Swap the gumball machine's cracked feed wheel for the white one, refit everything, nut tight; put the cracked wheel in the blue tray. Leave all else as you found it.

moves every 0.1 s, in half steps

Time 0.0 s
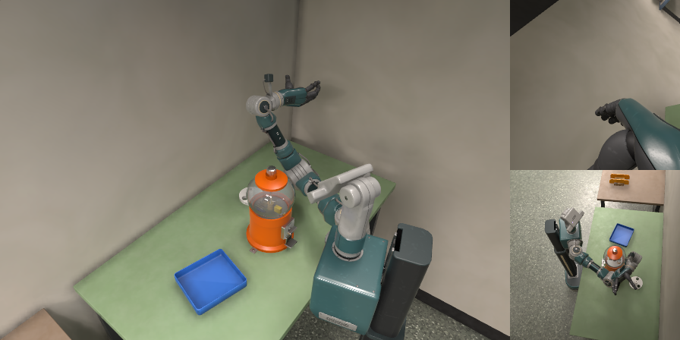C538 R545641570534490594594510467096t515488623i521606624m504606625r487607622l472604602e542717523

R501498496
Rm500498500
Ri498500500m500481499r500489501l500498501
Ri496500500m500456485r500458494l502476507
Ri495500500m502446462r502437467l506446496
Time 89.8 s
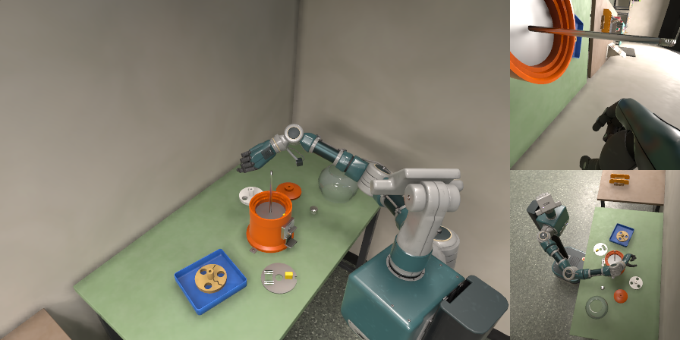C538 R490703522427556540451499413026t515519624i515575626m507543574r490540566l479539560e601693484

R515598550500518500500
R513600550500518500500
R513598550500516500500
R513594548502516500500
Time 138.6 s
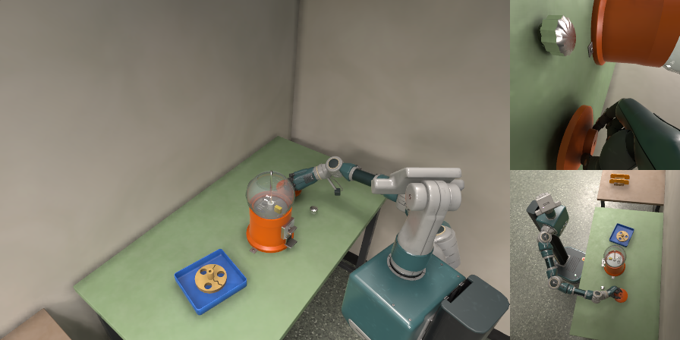C538 R538750552448559562423500436020t515523624i515571625m506545562r490542556l478541551e634708479

R496414482500488500500
R492404475500484500500e508458508
R490396472500480500500e500458510
R491392467500478500500e495454513
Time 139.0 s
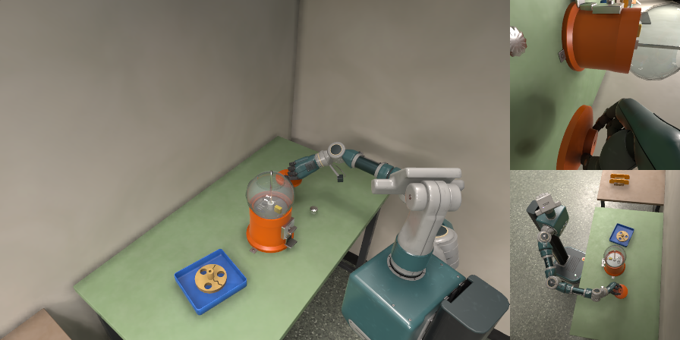C538 R537731548442559556430500428020t515523624i515571625m506545562r490542556l478541551e636700481

R488392466500476500500
R488390466500476500500
R488390466500476500500
R488392466500476500500
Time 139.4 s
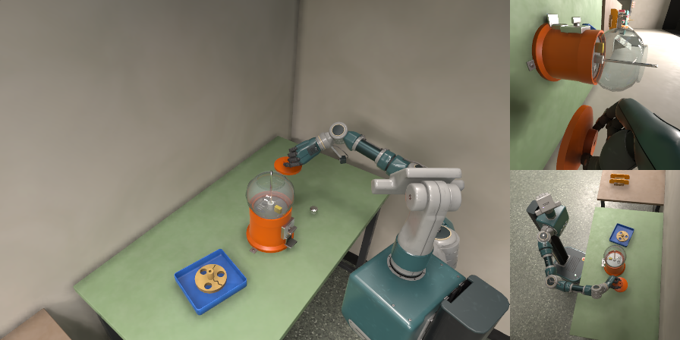C538 R534710541433559546443500418020t515523624i515571625m506545562r490542556l478541551e634692483

R488392466500476500500e468454511
R488392464500476498500e463448510
R486394462500476498500e457450509
R481408453500476500500e459460507
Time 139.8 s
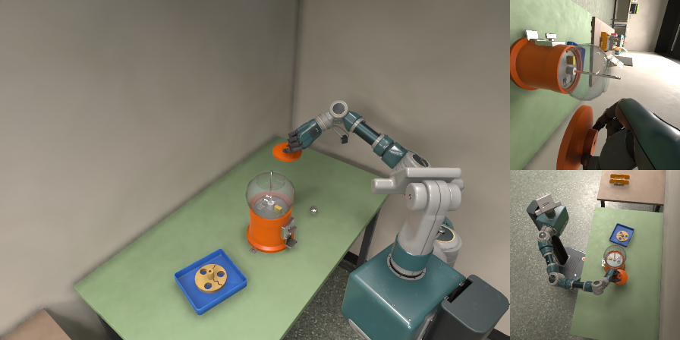C538 R531688533427559534458500409020t515523624i515571625m506545562r490542556l478541551e627682485

R477422442500476500500e466468503
R473444426500476500500e476476503
R468462413500474500500
R464478403500474500500
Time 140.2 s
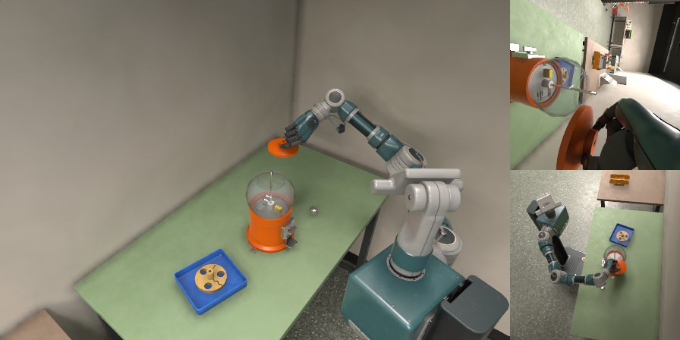C538 R526676519422559520475500403020t515523624i515571625m506545562r490542556l478541551e622677486

R461486398500476500500
R462492400500478500500
R465496407500478500500e482502502
R471504424500482500500
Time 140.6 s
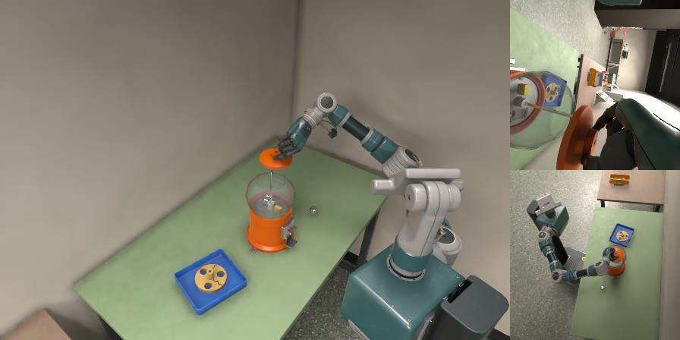C538 R518674499420559508491500400020t515523624i515571625m506545562r490542556l478541551e619678486

R479508443500486500500
R488512466
R494508483
hold
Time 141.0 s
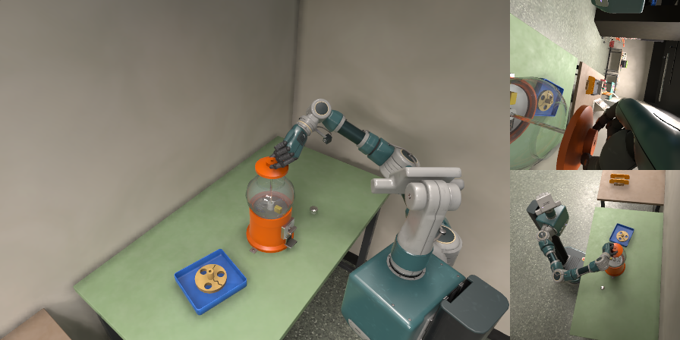C538 R515676492419559503497500400020t515523624i515571625m506545562r490542556l478541551e618680486

hold
R501500496500498500500
hold
Rt499515497r500501499
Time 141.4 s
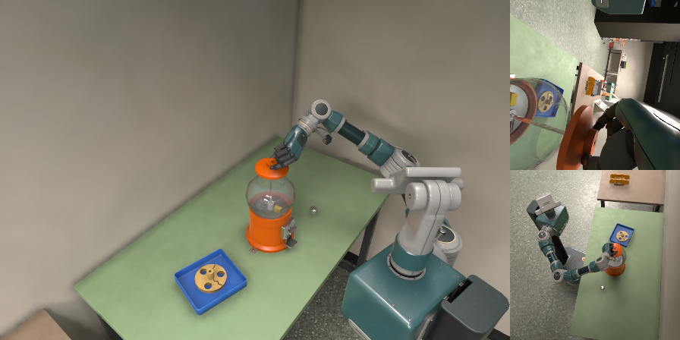C538 R515676491419559502497500400020t515523624i515571625m506545562r490542556l478541551e618680486

hold
hold
hold
R499500496
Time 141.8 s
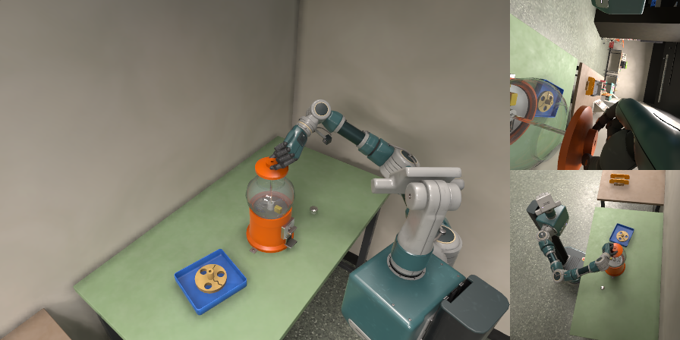C538 R515676491419559502497500400020t514523624i515571625m506545562r490543556l478541551e618680486

Rt502515497
hold
hold
R499500496
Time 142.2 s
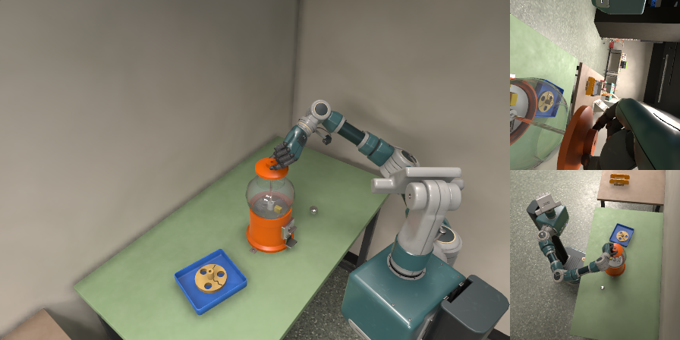C538 R515677491419559502497500400020t515523624i515571625m506545562r490543556l478541551e618680486

R499504496498500498500
R497510497
R497518497498500498500
R499526496
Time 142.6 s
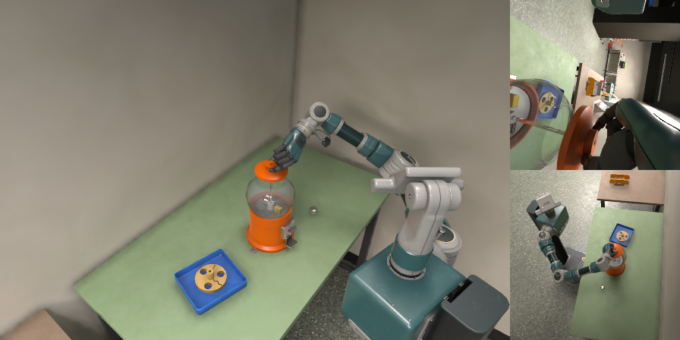C538 R515680491420560501497498400020t515523624i515571625m506545562r490543556l478541551e618681486

R501530496498500498500
R501532496
R499532496
R499528496e508512498
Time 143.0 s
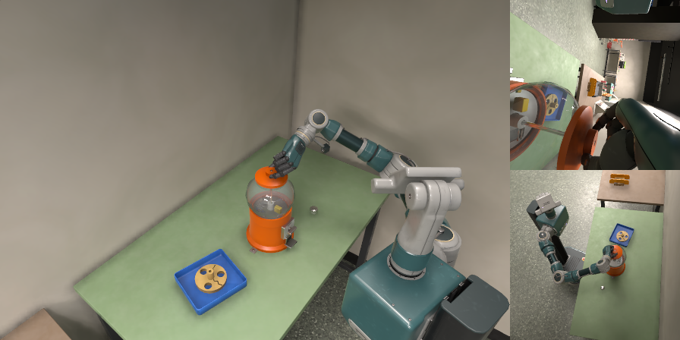C538 R515687491420560500497497400020t515523624i515571625m506545562r490543556l478541551e619685486

R499520496e508506498
R499512496
R499508496t501511498i502489498
Rt500504499i500496499
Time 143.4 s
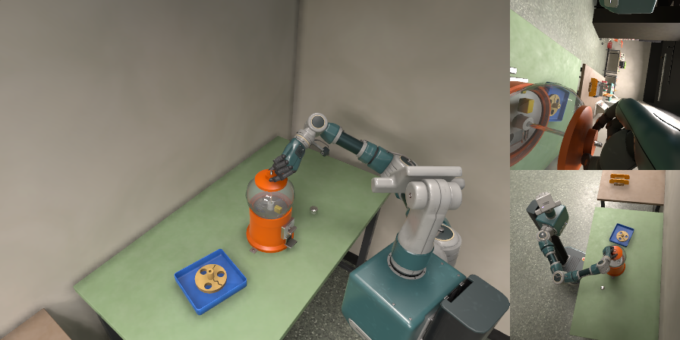C538 R515689491420560501497498400021t514522624i515571625m506545562r490543556l478541551e620686486

R499500496500502500500t500499500i500501500
Rt500499500
Rt500498500i500502500
R500500498t501498500i500502500
Rt501494500i500505500m500500502r500499501l500499501
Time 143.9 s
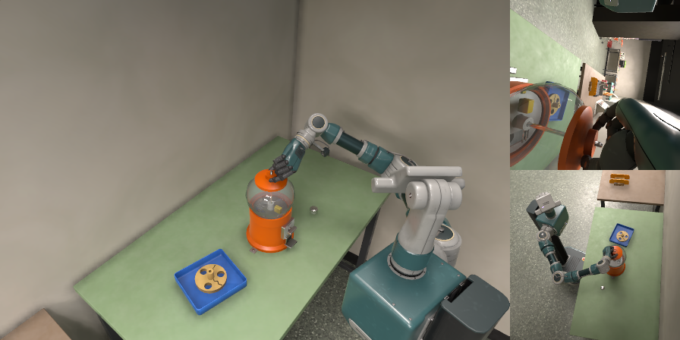C538 R515689491420560501497497400025t514520624i515574625m506545562r490543556l478541551e620686486

Rt501493500i500506500m500499506r500499502l501498503
Rt501493500r500498506l501498505
Rt500497500m500500506r500499504
R501498496i500501500m500500506
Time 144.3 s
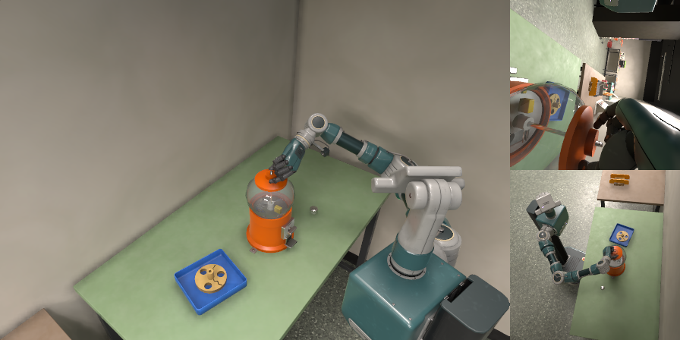C538 R515689491420560501497497400034t515513624i515580625m506544569r490541561l479539555e620686486

R503492495m500500505r500500502l500500502
R507484496
R516474497r500500502l500500502
R525470501500502498500t500502500i500498500r500499504l501500502
